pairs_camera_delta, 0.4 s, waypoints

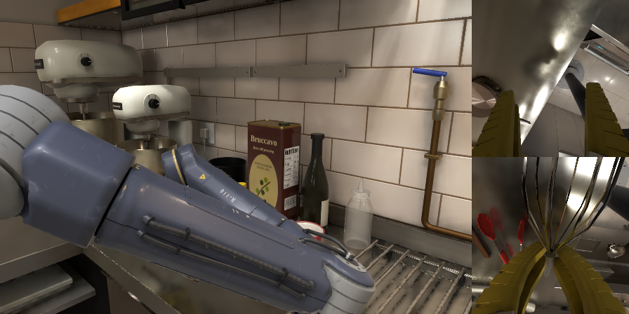R -157 229 795, -23 87 44, -67 19 -72, 11. L -671 -18 814, 1 97 23, 98 4 -20, 110. Camera 453, -1 -97 -24

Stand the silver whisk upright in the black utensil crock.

R: position x=+2 y=-64 z=+24 rotation rx=-6.1 ry=-7.5 rz=-9.7 grip=-10
